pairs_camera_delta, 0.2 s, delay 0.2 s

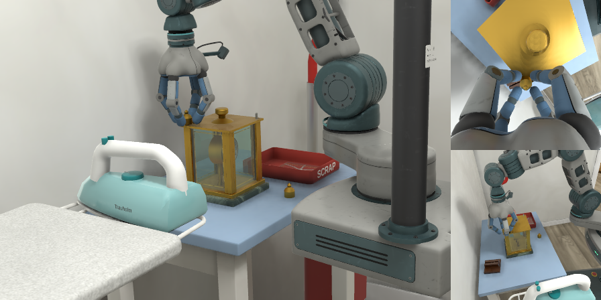R -88 -77 1690, 6 96 26, -42 26 -87, 30, tips 0 -25 157, 25 0 157, 0 25 158, -25 0 157. Base. Camera 560, -4 -96 -26

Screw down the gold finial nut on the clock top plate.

position x=+0 y=+0 z=+0 rotation rx=-2.8 ry=-47.4 rz=-12.6 grip=-1 thumb thumb_x=+0 thumb_y=+1 thumb_z=+0 index index_x=+0 index_y=+0 index_z=+0 middle middle_x=+0 middle_y=+0 middle_z=+0 ring ring_x=+0 ring_y=+0 ring_z=+0 | base forward=+0 left=+0 turn_left=+0.0
